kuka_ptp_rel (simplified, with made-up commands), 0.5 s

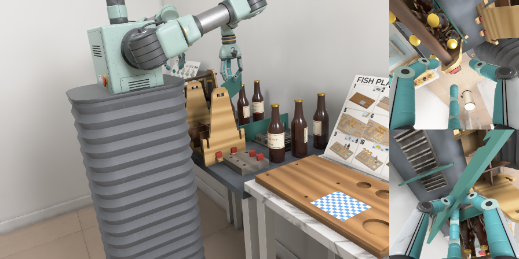R joints 108 6 -106 90 -100 92 103, 476 39 290, 1 0 -100, -64 77 -1, 16, tips 0 -8 147, 17 11 147, -17 11 147. L joints 105 70 -85 130 -116 124 -71, 347 320 348, 0 -3 -100, 0 -100 3, 63, tips 0 39 147, 34 -20 147, -34 -20 147. Torso joints 495. Base. Camera -257 -1132 538, 39 86 -31, 89 -44 -11

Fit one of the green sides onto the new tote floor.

R: PTP_REL {A1 7.85, A2 0.20, A3 7.95, A4 14.23, A5 4.94, A6 2.93, A7 -7.07}
R: GRIP(1.1)
L: PTP_REL {A1 -0.01, A2 -0.09, A3 -0.01, A4 -0.05, A5 -0.01, A6 0.00, A7 0.04}
L: GRIP(62.4)
